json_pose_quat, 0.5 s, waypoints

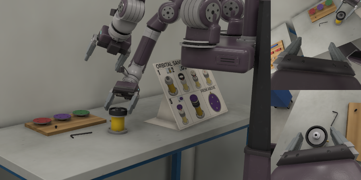R 432 54 958, -2 76 -65, 100 3 0, 94. L 323 362 1201, 59 -29 -75, -71 -62 -33, 94. Base. Camera -413 1596 1423, 44 -87 -22, -89 -45 3
{"right": {"position": [0.432, 0.054, 0.958], "rotation": [0.300, -0.632, -0.651, -0.294], "gripper": 0.094}, "left": {"position": [0.323, 0.362, 1.201], "rotation": [0.011, -0.828, 0.436, -0.352], "gripper": 0.094}, "base": [0.000, 0.000, 0.000]}

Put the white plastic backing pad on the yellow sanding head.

{"right": {"position": [0.433, 0.014, 0.997], "rotation": [0.301, -0.631, -0.652, -0.294]}}
